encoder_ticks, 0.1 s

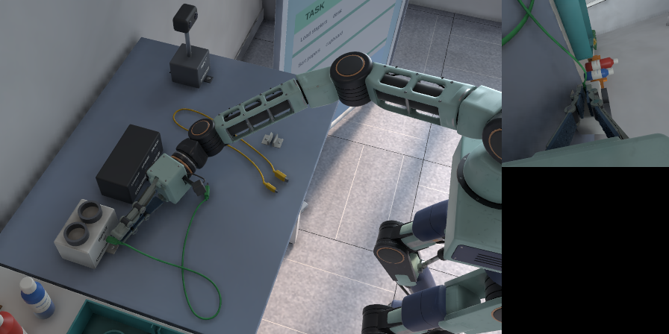R joints 30 104 75 61 6 35 -21, 742 259 44, 37 91 -18, 5 17 98, 7. Torso joints 333. Base. Camera 316 782 1077, 17 -59 -79, -96 -28 0
2393,3228,2899,2738,2113,2449,1812,7,333,0,0,2048

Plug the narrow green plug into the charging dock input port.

2374,3242,2911,2696,2119,2470,1805,0,333,0,0,2048
